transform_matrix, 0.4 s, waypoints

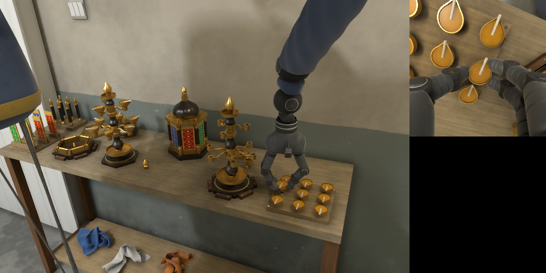R 710 -378 56, -1 0 -100, -53 85 0, 24, tips 0 -23 176, 15 23 178, -15 24 178. Camera -69 -799 643, 65 62 -44, 67 -74 -6
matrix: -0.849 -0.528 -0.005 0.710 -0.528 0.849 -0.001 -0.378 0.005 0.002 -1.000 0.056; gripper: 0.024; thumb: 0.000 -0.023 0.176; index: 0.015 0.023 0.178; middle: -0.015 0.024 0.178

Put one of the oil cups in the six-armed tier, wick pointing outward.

matrix: -0.961 -0.277 -0.001 0.749 -0.277 0.961 0.002 -0.351 0.001 0.002 -1.000 0.128; gripper: 0.009; thumb: 0.000 -0.004 0.168; index: 0.015 0.008 0.172; middle: -0.015 0.008 0.172
